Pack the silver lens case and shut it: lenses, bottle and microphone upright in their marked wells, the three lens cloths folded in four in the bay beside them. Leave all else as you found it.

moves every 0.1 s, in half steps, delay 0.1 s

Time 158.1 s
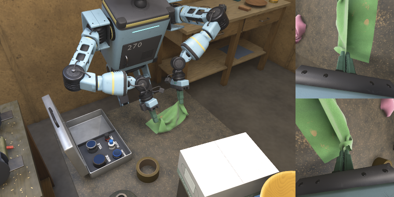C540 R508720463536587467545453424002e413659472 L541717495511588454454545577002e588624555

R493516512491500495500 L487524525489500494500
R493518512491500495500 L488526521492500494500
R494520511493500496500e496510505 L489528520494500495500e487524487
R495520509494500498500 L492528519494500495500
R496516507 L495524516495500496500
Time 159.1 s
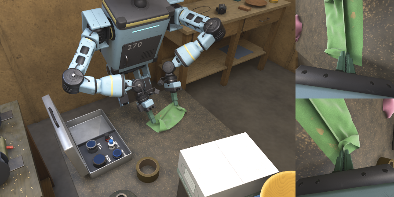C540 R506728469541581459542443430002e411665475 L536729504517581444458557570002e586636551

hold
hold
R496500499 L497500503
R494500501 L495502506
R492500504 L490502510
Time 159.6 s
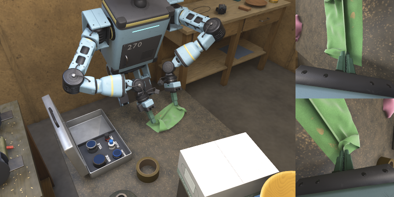C540 R506728469541581459542443430002e411665475 L536729504517581444458557570002e586636551

R489500507 L486500514
R488502508 L485500516
R487502510 L485502516
R488502508 L485502516
R491500508 L486502514e486502491
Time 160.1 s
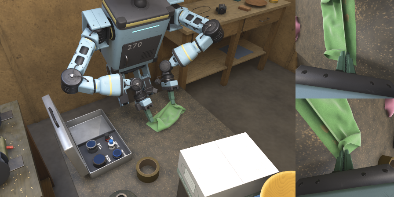C540 R503728471541581458542443430002e409666475 L532729508517581444458557570002e584638549

R491500508 L487502513
R491500505 L491500511
hold
hold
hold
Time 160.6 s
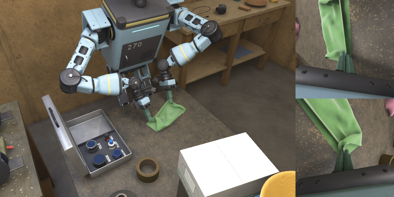C540 R501728473541581458542443430002e407666476 L529729510517581444458557570002e582638548

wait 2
R498500499500500500520 L500500503500500500520
L499500504
R499500502 L497500503
R499498504 L496500502
R497498503
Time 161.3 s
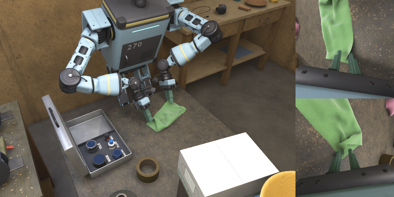C540 R501728473541581458542443430022e406666476 L529729511517581444458557570022e582639548

R499500502 L499498502
hold
L500500500
hold
hold
R497496503 L499496502
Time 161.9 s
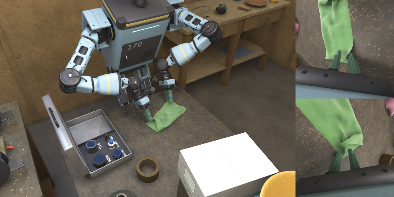C540 R501728474541581458542443430022e406666476 L529729511517581444458557570022e582639548

R496492505 L498492506
R492486506 L497486510
R490482510 L496482512
R488476511 L496478515
R487472513 L495474516
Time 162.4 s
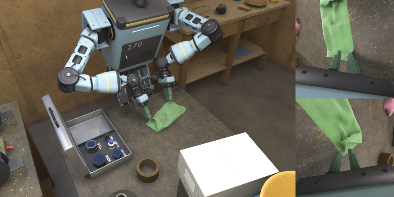C540 R499725476541581458542443430022e405665476 L528726513517581444458557570022e582637548

R486468514 L492468522
R485468516 L492466522501500498500e496472499
R492474506505500504500e498478493 L498470512506506499500
R504480495511500506500 L504478501511512499500
R510482488515500507500 L514478496517518498500
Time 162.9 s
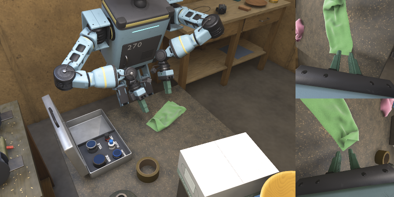C540 R496717478540583460543445428022e402661476 L527717518516583446461555573022e583631549

R511480486516500508500 L516474493520520498500
R513476484519498508500 L515468491521524499500
R514474486521498509500 L515466494524526499500
R515472484521500509500 L516466493526526500500
R514472483522500511500 L518464491526526500500e504444529
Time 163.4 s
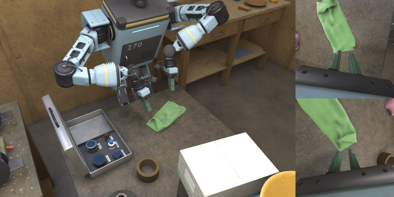C540 R499711475533591476547462421022e405654473 L531710516508592461479540589022e587617556

R515472481522500511500 L519464492526528500500
R515472481522498511500 L519464492525528497500
R514474483522498511500 L519466492525528497500
R514472483521500509500 L516466493524526499500
R514474486519500508500 L515470494523524501500
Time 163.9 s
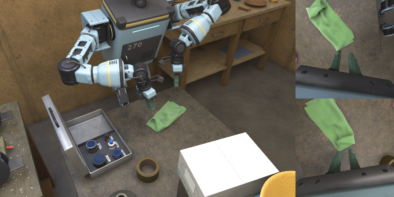C540 R503703470524597496550484415022e412649471 L536700514502599483504517598022e589606563

R513478487516500508500 L514472496521524499500
R510482488515500507500 L511476496518520500500
R506484489513500506500 L509480495514516499500
R504492495 L507490498508510499500
hold
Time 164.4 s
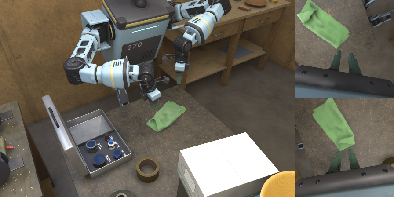C540 R506698466518598511551500414022e419647470 L539693512500600499522501598022e590607563

R500500500 L500500500
hold
R500502500499500502508
R496516507497500503500e503496500
R495534516496500507500
R491550526493500512500
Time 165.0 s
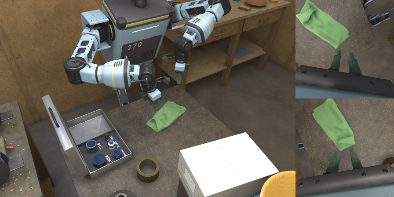C540 R506699467517598510551500414030e420647470 L539693513500600500523500597022e590608563

R491562534490498515500
R489566535490500515500
R489566535490500515500
R490552528493500512500
R493534518495500509500
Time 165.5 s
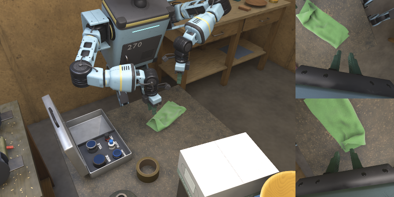C540 R503715476504600502551500414030e425652470 L539693513500600500523500597022e590608563

R496516507
hold
hold
R501500498504506498493
R501500496507512498500
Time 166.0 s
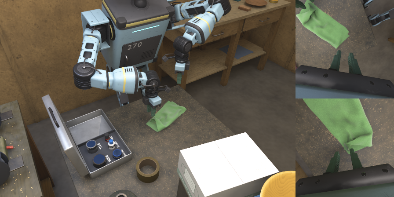C540 R502720478500600500551500414030e427654470 L539693513500600500523500597022e590608563

R501498493510520498495
R500498490512526494500e487498500
R502498488512526494500
R502498488514526496500
R502498488514526496500
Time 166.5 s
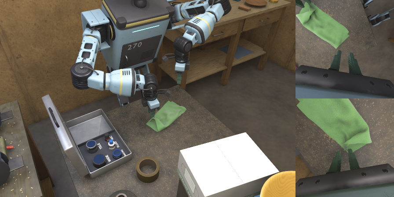C540 R503720476504600509534507406021e424654470 L539693513500600500523500597022e590608563

R502498488514528496500
R502496488515528494500
R500498490514526496500
R502498488514526496500
R503498490514528496500
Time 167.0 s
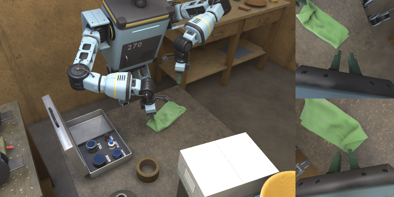C540 R503719473512597520510519402021e421657471 L539693513500600500523500597022e590608563

R503496490512528494500
R503496487512526494500
R503498487514526496500
R502498488514526496500
R502500491514526496500
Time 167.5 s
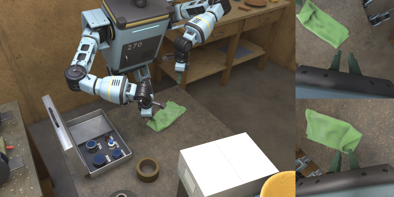C540 R504718469523593528487532406021e417659472 L539693513500600500523500597022e590608563

R504502493515528494500e485502503
R501506493514528496500
R499506494512526494500
R501508498512526494500
R503508497514526496500
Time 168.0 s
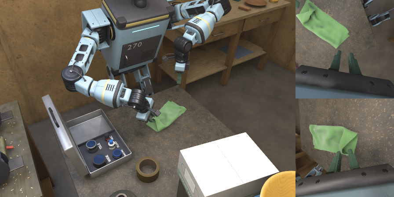C540 R504719467536587533464546419021e411661473 L539693513500600500523500597022e590608563

R500508497514526496500
R500508497514528496500
R501508496514528496500
R501508496515526494500
R501508496513526493500
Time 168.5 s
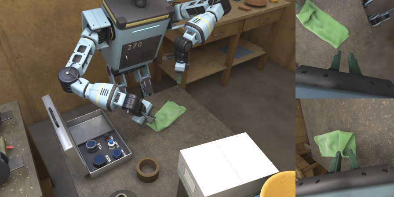C540 R504721466547582533448556435021e408664475 L539693513500600500523500597022e590608563

R501508496512528494500
R501506496514528496500
R501508496514526496500
R499508494514526496500
R499508494514526496500e485502506
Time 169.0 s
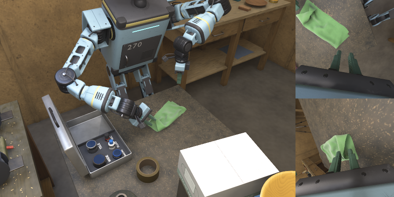C540 R505723465559575530438566458021e402666477 L539693513500600500523500597022e590608563

R501506496511520496500
R500504497507514498500
R500502497
hold
hold
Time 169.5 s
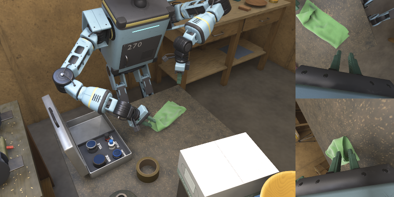C540 R505724464566571526434571474021e400667479 L539693513500600500523500597022e590608563

hold
R505502504500504500507
R509506508500508500500
R515508510500512500500
R518508510498514499500
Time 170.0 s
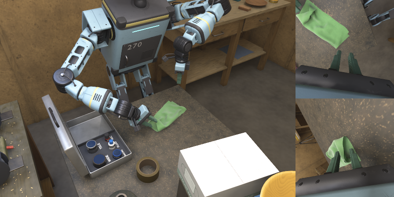C540 R506725465567571523433571477028e400667479 L539693513500600500523500597022e590608563

R518506510498512499500
R516504508
R516502505500502500500
R516502505
R512500504
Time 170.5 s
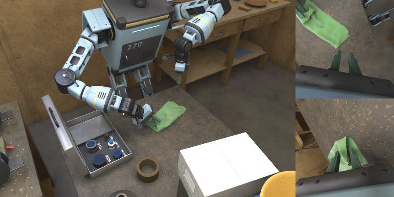C540 R511727467569571518432571481028e402668478 L539693513500600500523500597022e590608563

R509500502
hold
hold
hold
R500500500500500500494
hold
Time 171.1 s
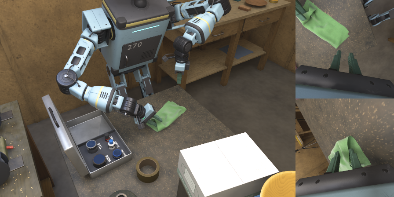C540 R512727468569571518432571482027e403668478 L539693513500600500523500597022e590608563

R500500500500500500494
hold
R500500500500500500494
hold
R500500500500500500497
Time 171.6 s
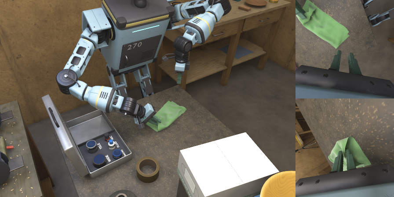C540 R512727468569571518432571482010e403668478 L539693513500600500523500597022e590608563

hold
R500500500500500500497
hold
R500500500500500500497
hold
